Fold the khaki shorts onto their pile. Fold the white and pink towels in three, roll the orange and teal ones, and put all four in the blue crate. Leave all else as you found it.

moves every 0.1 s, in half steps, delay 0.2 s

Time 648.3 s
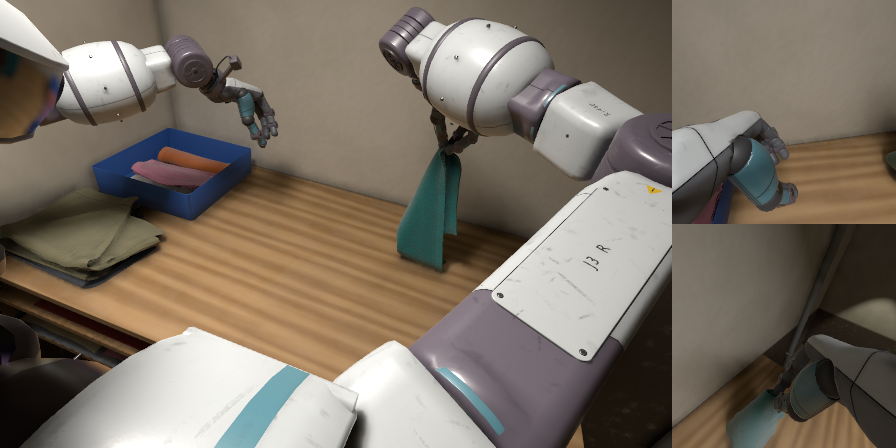C536 R570582451510596526599493487000t523545653i531565655m504557653e585543337 L466605489546588489477500403042t521473653i530411655m506410655e340578405

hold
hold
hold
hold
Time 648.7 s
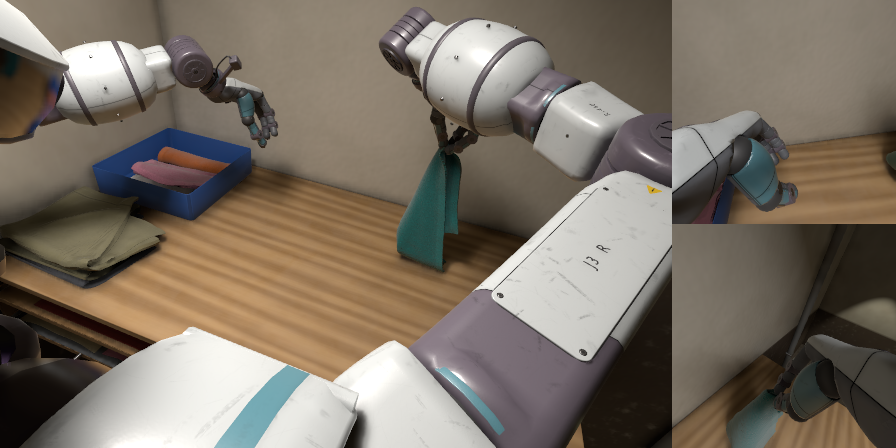C536 R570582451510596526599493487000t523545653i531565655m504557653e585543337 L466605489546588489477500403042t521473653i530411655m506410655e340578405

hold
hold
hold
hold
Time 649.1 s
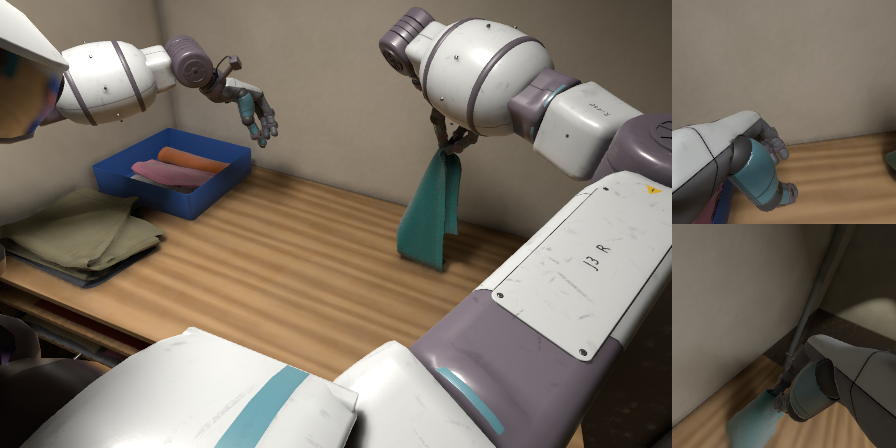C536 R570582451510596526599493487000t523545653i531565655m504557653e585543337 L466605489546588489477500403042t521473653i530411655m506410655e340578405

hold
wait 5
R497492502499498498500
R493482505499496496500
R487466509497494492500 L500500500500500497500
